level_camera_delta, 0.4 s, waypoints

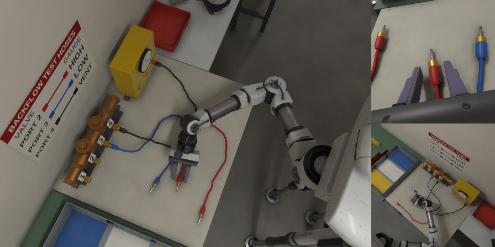R 10 1255 262, -17 63 -76, -98 0 21, 36. Camera 1279, 2 93 36, 100 -3 0

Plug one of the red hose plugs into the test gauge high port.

R499510499
